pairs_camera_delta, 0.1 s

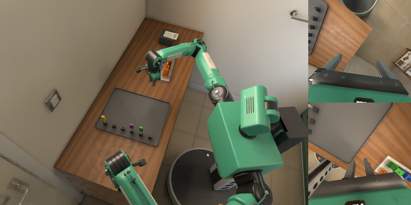R -12 -127 1324, -5 55 84, -48 -75 46, 27. L -140 332 921, -6 55 84, 11 84 -54, 110. Base. Camera 2052, 6 -55 -84

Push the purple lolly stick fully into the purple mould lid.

R: position x=-23 y=+44 z=-28 rotation rx=-0.3 ry=+4.6 rz=+7.7 | L: position x=+0 y=+0 z=+0 rotation rx=+0.1 ry=+0.0 rz=+0.0
